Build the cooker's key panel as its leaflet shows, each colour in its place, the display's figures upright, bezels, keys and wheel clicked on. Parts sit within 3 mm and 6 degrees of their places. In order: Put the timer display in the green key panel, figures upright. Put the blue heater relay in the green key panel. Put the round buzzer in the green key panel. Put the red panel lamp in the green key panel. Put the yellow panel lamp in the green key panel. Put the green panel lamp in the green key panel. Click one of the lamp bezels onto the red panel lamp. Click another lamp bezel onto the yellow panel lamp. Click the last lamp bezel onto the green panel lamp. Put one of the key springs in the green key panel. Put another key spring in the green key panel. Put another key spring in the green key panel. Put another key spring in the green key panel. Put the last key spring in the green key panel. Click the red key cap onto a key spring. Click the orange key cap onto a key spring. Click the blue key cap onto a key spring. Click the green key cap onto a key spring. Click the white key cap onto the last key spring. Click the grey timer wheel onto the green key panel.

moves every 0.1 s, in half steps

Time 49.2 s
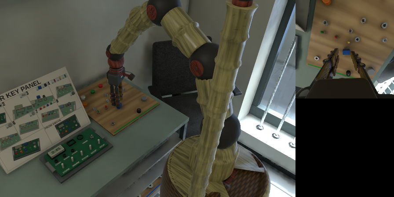C539 R468721519500600499537501593041e516579460

R506496508
hold
hold
hold
hold
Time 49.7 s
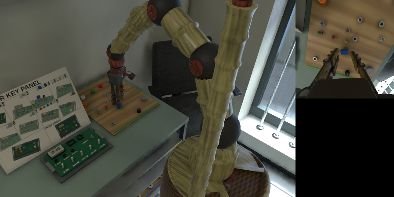C539 R468721520500600500538500592041e517579461

hold
R500498497
hold
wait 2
R503500498
R503506498
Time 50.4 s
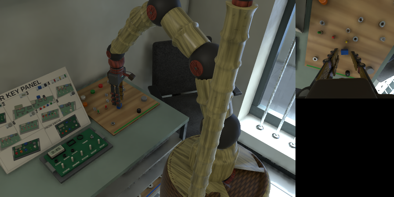C539 R468721520500600500538500592041e516579460

R502514499
R502520499
R502518499
R502514499
R502508499
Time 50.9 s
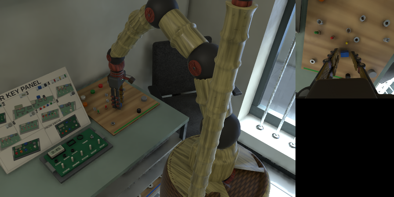C539 R468726520500600500538500592041e515582462

R502504499
hold
hold
R502498499501498502482
hold
hold
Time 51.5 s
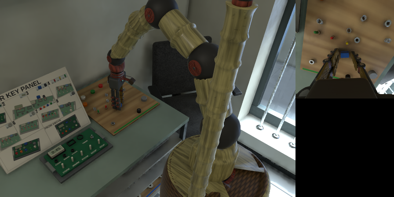C539 R468727520500600500537500593041e515583462

hold
hold
hold
hold
hold
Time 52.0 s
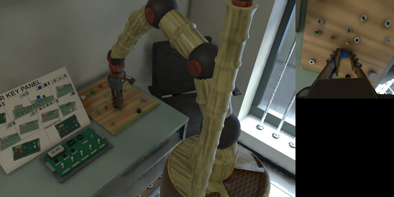C539 R468727520500600500538500593027e515583462

hold
R502496499500500500495
R502494499
R502488499
R502480499
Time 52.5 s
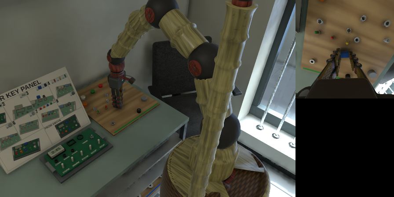C539 R468726520500600500538500593027e515582462

R500466497500502500500
R497454492
R487454477500504500500
R475460461500506500500
R462470443497508500500
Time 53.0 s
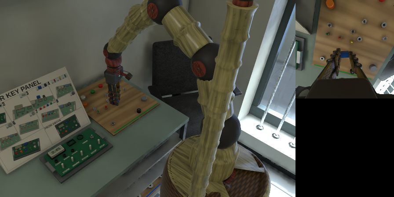C539 R464716514500600501541499591027e517576456

R449478430497510500500
R444488420500512500500
R440494415500514500500
R442496414498514501500
R443498415498514501500
